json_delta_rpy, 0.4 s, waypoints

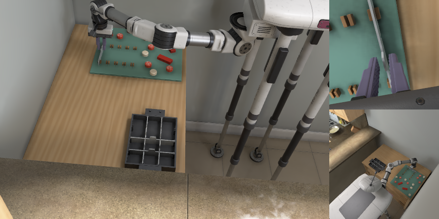R 875 -94 58, 1 1 -100, 100 -2 1, 16. Base. Camera 602 1287 1140, -4 -68 -74, -100 -3 8

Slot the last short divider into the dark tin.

{"arm": {"position": {"x": -0.2, "y": 0.1, "z": -19.3}}}
